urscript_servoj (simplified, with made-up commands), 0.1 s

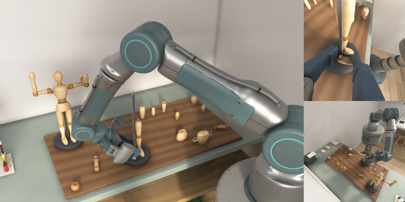R joints -52 60 89 -37 68 -26, 438 303 67, 16 -70 -70, -97 -24 1, 44. Torso joints 269. Camera -488 466 844, 83 -20 -51, -23 -97 0
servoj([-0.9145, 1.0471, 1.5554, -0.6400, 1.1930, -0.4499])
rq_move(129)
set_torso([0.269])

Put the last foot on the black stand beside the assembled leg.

servoj([-0.9092, 1.0466, 1.5546, -0.6434, 1.1927, -0.4532])
rq_move(141)
